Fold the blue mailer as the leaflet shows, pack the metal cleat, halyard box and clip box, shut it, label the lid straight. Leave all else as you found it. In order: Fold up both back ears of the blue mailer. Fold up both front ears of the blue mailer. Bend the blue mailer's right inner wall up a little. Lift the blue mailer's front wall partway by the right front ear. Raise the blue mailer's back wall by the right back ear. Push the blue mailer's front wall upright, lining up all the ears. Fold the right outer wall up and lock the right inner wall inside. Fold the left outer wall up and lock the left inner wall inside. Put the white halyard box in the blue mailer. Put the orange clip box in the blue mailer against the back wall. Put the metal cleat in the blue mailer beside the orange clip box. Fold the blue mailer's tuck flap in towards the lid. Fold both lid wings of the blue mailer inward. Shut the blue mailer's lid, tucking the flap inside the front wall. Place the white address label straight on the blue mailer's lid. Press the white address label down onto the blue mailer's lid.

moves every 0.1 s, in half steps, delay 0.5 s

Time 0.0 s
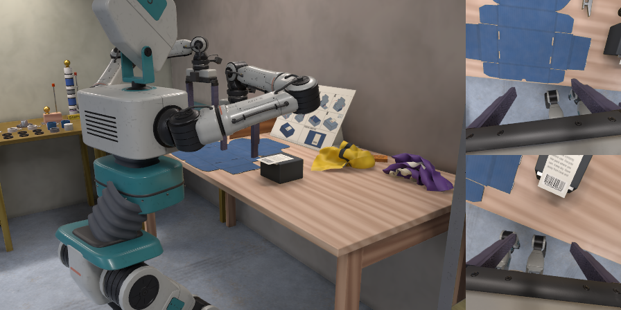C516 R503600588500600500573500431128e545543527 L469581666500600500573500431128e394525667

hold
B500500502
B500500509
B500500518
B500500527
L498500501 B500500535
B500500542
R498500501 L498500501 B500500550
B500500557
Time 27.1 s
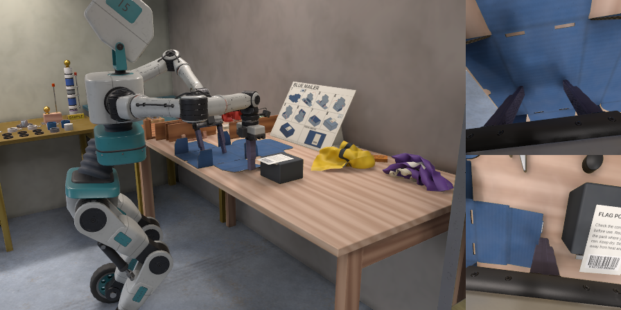C516 R516630634502600498551498414000e470558576 L478631690520593468586500552090e427535768

R461486497e487488479
R436486481504500504500
R413488483
R400502488504500504500
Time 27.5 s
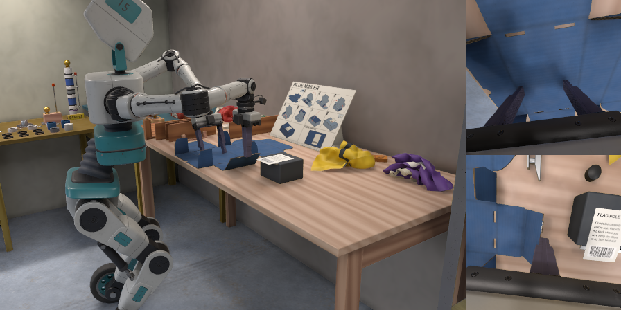C516 R511618642502600499551498414000e471554579 L478631690520592468586500552090e427536768

R394514495505500506500
R393520496505500506500
R394520498505500506500e473502469
R396524508505500506500
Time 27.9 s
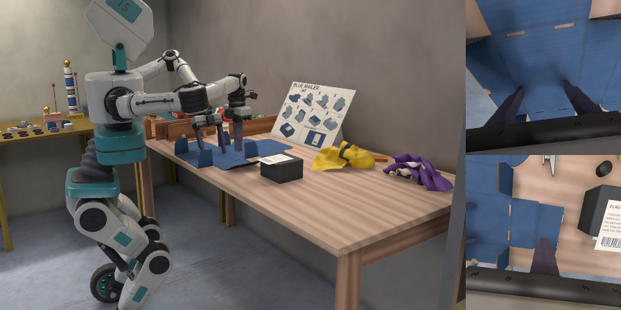C516 R501613644500600501552500414000e469552575 L478631690520592467586500552090e427535768

R406528518504500504500
R435528526
R466522531502500504500
R488514522
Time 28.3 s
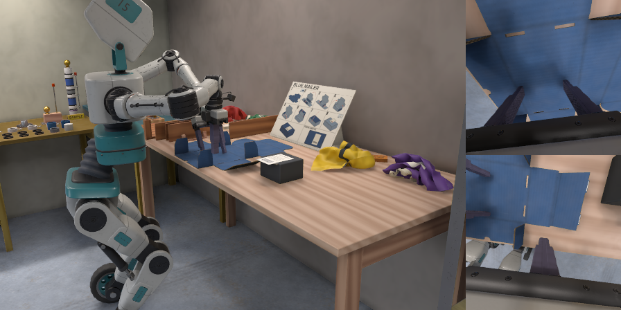C516 R478615642499600504552504414000e462554566 L478631690520592467586500552090e427535768

hold
hold
hold
hold
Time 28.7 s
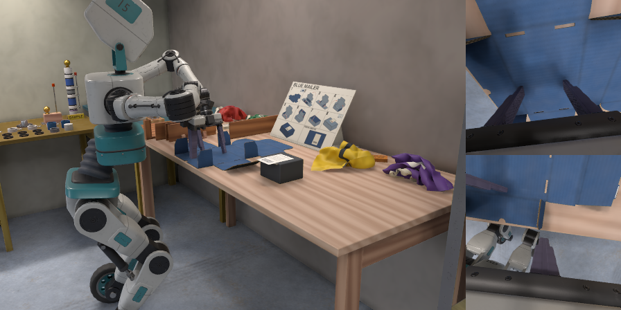C516 R459620644497600507551508415000e462555565 L478631690520592467586500552090e427536768

hold
R506502499
hold
hold
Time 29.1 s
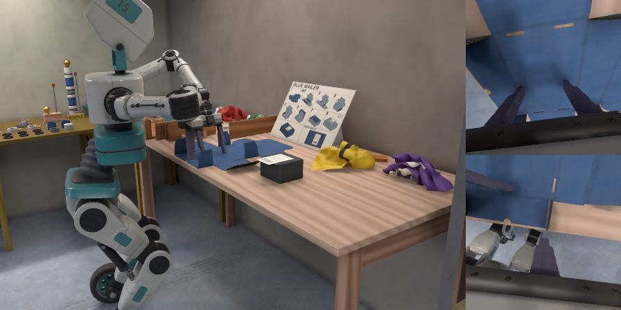C516 R456622648496600508551509415000e464555567 L478631690520592467586500552090e427536768

hold
R514504502500498500500
R525508505
R528500511
R528488515
